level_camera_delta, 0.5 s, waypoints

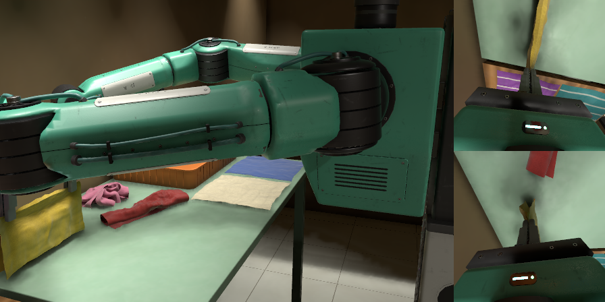R -382 353 1013, -10 99 3, 93 11 -36, 2. L -450 352 839, -10 99 4, 92 11 -37, 2. Base. Camera 489, 0 26 97, 100 1 0

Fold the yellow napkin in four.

R522517491503501508502 L524518491503500508502 B500500500
